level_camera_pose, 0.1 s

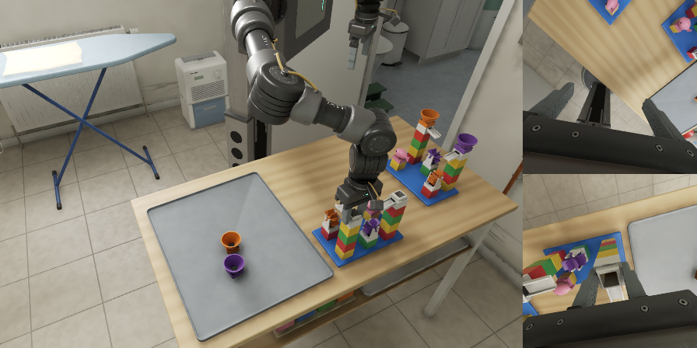R 251 772 669, 0 100 0, -89 0 -45, 37. L 315 542 1140, 0 100 0, -53 0 -85, 110. Base. Camera 953, 0 68 74, 100 -1 0
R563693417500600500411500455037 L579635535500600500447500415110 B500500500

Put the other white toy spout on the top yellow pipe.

R563693417500600500411500455027
